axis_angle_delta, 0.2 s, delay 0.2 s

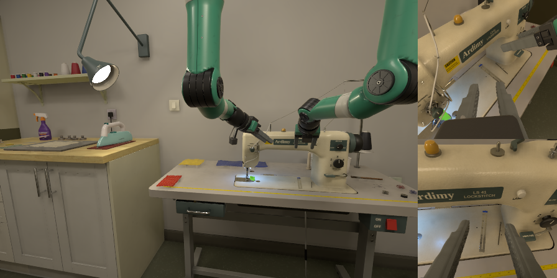R 394 -89 207, 78 -5 -62, -6 -100 0, 50. L 332 61 236, 63 -57 -53, -67 -74 0, 24. Base. Camera -492 37 365, 94 32 -15, 32 -95 -2

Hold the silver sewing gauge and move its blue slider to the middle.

right position: 0.0 0.0 -4.5
left position: 0.0 0.0 -4.5
base: 0.0 0.0 0.0
